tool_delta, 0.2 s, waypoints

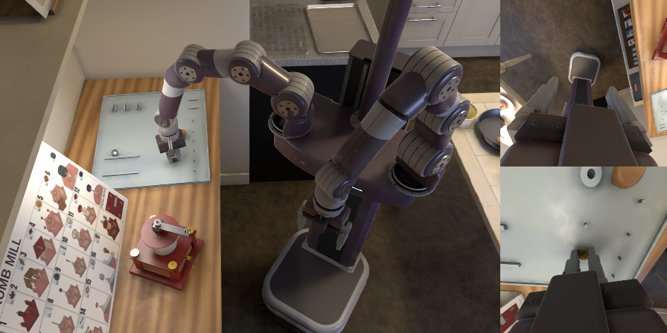R -280 1264 1045, -1 100 0, 93 1 37, 20. L 178 956 550, 0 100 0, -85 0 53, 94. Base. Camera 1292, 0 78 62, 100 0 0

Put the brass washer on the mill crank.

R495498485500499501481 L501500500500500500500 B500500500
